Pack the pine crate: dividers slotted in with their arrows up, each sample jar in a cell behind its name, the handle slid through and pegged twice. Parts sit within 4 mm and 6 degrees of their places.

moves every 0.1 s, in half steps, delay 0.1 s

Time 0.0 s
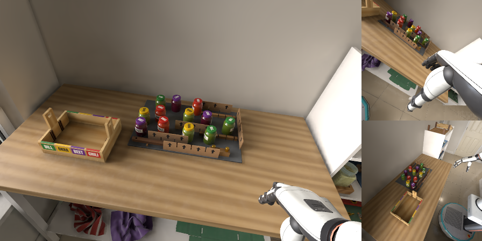C542 R568632300500600500509500600136t521485675i530648677m506649678r482650673l460647646e483533223

hold
B503502500
B511507500
B522513500
R496500504 B533520500
B541525500
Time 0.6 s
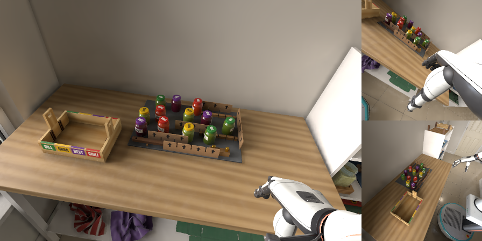C542 R565632306500600501509499600136t521484675i530648677m506649678r482650673l460647646e481533228

B547529500
B551532500
B554533500
B554533501
B551531501
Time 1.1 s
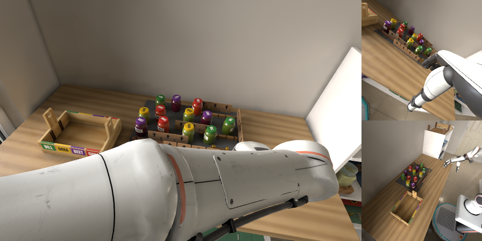C542 R551632335500600500509500600136t521484675i530648677m506649678r482650673l460647646e467533255

B545527500
B539523500
B530518500
B519512500
B508505500
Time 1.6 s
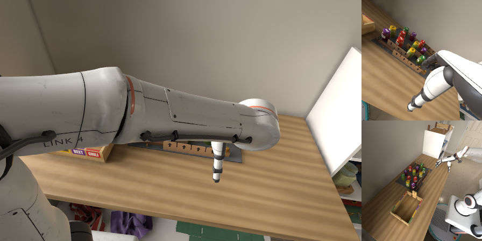C542 R540632358500600500509500600136t521484675i530648677m506649678r482650673l460647646e456533280

hold
hold
hold
hold
hold
hold
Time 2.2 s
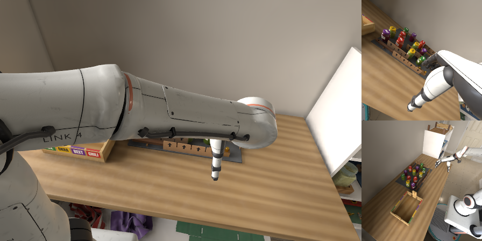C542 R539632359500600500509500600136t521484675i530648677m506649678r482650673l460647646e455533282

hold
Ri501500500r500491501l500499501
Ri502500500m502500500r500454496l502475509
Ri503500500m503500500r502415462l507431500
Rr503427433l510414462
Rr503464432l506444435
Rr501493463l502483445
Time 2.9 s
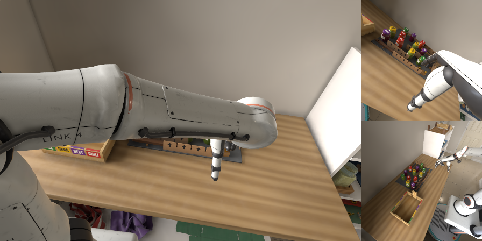C542 R539632359500600500509500600136t521484675i533648677m508649678r485559618l469560626e455533282

Rr501499488l501500479
Rr500500497l501500497
R503500506500504500500t500505501i501492501m500495500r500500498l501500496
R510504515500510500500t500510501i501487501m500489500
R519508526501518499500t500512501i500487500m500488500r500500499
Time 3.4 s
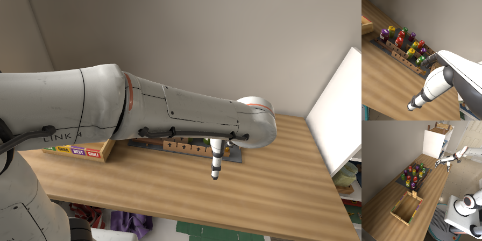C542 R540632360500600500511500599135t521488676i534642678m509646678r486557594l470555586e455533282

R528512537501528499500t500513500i500489500m500488500
R534512546501534499500t500512500i500488500m500488500
R537514551501534496500t500512500i500488500m500488500
R537514551503536494500t500513500i500488500m500488500
R537514551503536494500t500512500i500488500m500488500
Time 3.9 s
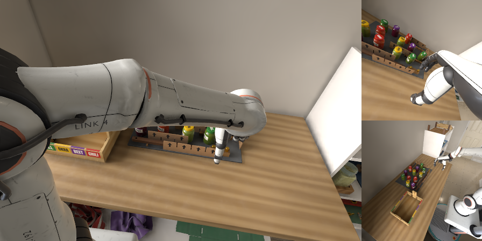C542 R549636371501600500538500592094t522508677i534621678m508625678r486557594l470555585e460534285

R536514550504536496500t500511500i500488500m500488500
R534514548503534494500t500510500i500488500m500488500
R533512547501534496500t500510500i500488500m500488500
R531510546503532494500t500509500i500488500m500488500
R531510543503530494500t500509500i500488500m501488500
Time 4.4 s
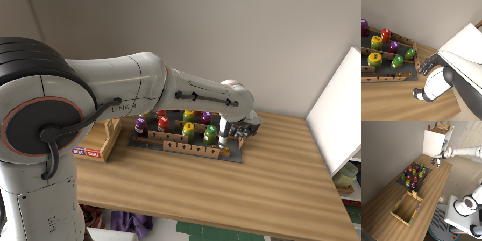C542 R558640385502600500566499575056t522526677i534601678m508605678r486557594l470555585e467535293

R531512543501530496500t500510500i500487500m501488500
R533512544501532496500t500510500i500488500m500488500
R534512546501532496500t500510500i500494500m500488500
R537512548503534494500t500511500i500496500m500494500
R538514550503536494500t500504500m500499500
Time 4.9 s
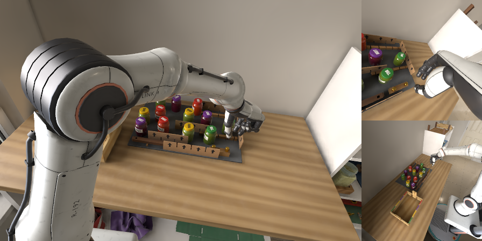C542 R567644397503600501585497552023t522541677i534585678m509586678r486557594l470555585e475539304

R538514550501536496500t500508498i499494498m499495498r500501498l500501498
R538512550501536496500t500502500i500500499m500498500r500501500l500501500
R538512550500538494500t500503499i500499499m500499499
R537514551500538494500t501511497i499496499m500496498r500500498l500500498
R537514551501536496500t500500501i500501501m500501501r500499500l500499500
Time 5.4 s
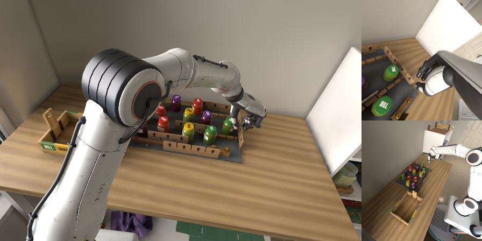C542 R578648412505600500598495520012t522549676i533582677m509583677r486558593l470556584e483549320

R537514548501534496500t500501500i500502500m500499500
R535512547501534496500t500508498i500497499m500496499r500501497l501500498
R530512539501528496500t499499501i500502501m500502501r500500501l501500501
R522508529501522496500m500503501r500500502
R512504517500514497500t499493502l500500502
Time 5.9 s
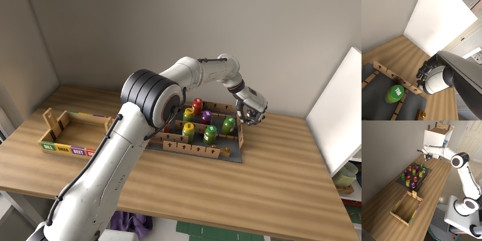C542 R587652424507600499599493490006t522554676i533581678m509581677r486557592l470555584e492566338

R503500506
hold
hold
hold
R499498499
hold
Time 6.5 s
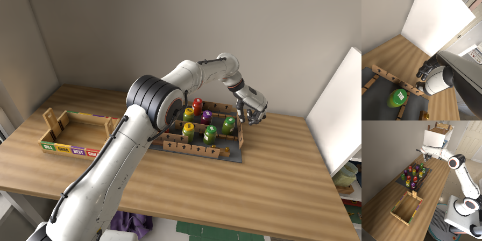C542 R588652426508600499599492486012t521550676i533583678m509583678r486557594l470555585e494571341

R499496499
hold
R497496497
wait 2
R497518497
R496540499
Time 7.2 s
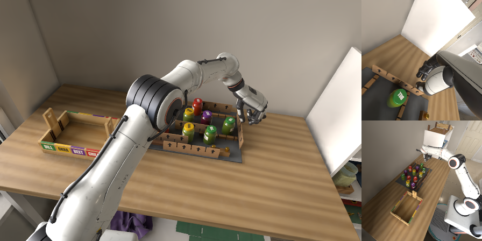C542 R588652426508600499599492486012t521550676i533583678m509583678r486557594l470555585e493571341

R494550497
R494542497503500500500
R494524497
hold
hold
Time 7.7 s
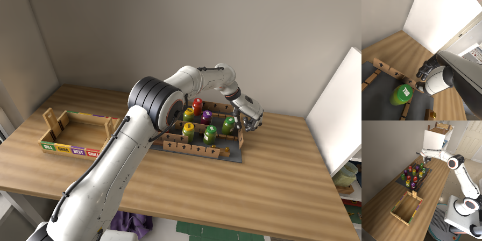C542 R587663426508600499599492486012t521550677i533583678m509583678r486557594l470555585e494573342

hold
R499502499
R499508499
R499512499
R500512497
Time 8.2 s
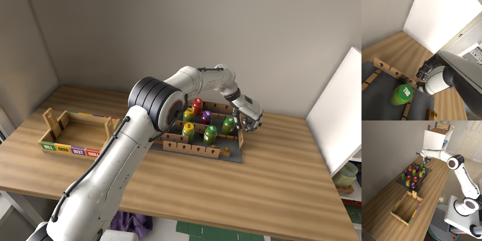C542 R587664426508600500599492486012t521550677i533583678m509583678r486557594l470555585e494573343

R500514497
R499518499
R497520497
R497516497
R499508499
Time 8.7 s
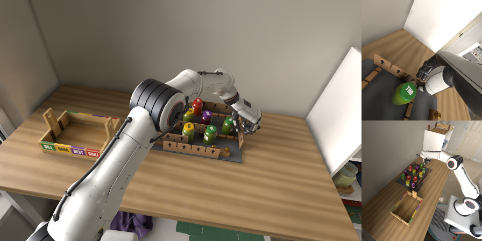C542 R587669426508600499599492486012t521550677i533583678m509583678r486557594l470555585e495575344

hold
hold
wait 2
Rt500503500i500496500m500498500
Rt500505500i500494500m500496500
Rt500505500i500494499m500496500
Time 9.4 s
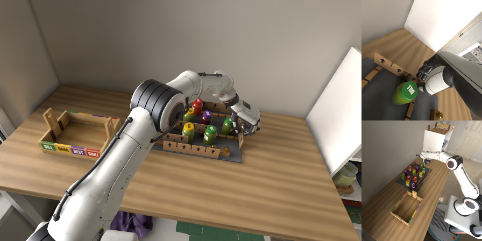C542 R587670426508600500599492486011t521550677i533583678m509583678r486557594l470555585e495576344

Rt500505500i500494499m500495500
Rt500504500i500495500m500495500
Rt500499500i500501500m500495500
Rt501508497i499498498m500497498r500500499l501500499
Rt503524491i498491496m499492495r500500496l501501497
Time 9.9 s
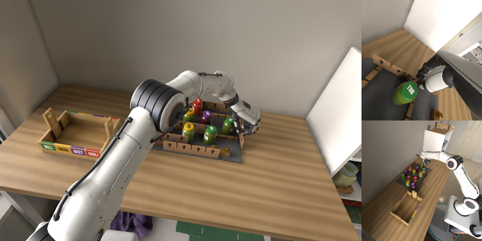C542 R587670426508600500599492486001t521554677i534575678m509576678r486557594l470555585e495576344

Rt504537483i496483493m499486491l501501496
Rt505538482i496481492m498484491r500500496l501501496
R499494499m498483491r500500496l501501496
R499480499i496481492r500500496
R499462499r500501496l500501497
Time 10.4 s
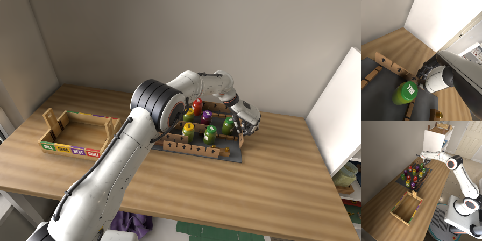C542 R587670426508600500599492486000t521558676i534575678m507576677r486557588l470557579e495576344

R497440497r500501496l500500497
R497428497r499501496l500501497
R493412499499498499500
R483410498497496500500r499501497l500501497
R459416497500488500500
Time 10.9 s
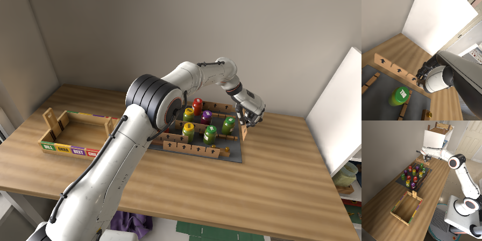C542 R587654426508600499599492486000t521558676i534575678m508576677r486558582l469558575e493570341

R432432496500480500500r500502498l500501498
R408456496499474501500
R395478498499470501500
R389492495500466500500t505537483i495481491r500502499
R387494495501466501500
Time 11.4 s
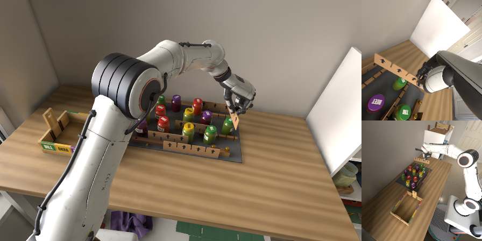C542 R568639425509600501599491506000t521558676i534575678m508576677r486560580l469559572e481554330

R387494495500466503500
R388494496500466503500
R391496496500468503500
R389496495500468503500
R389494495500466503500
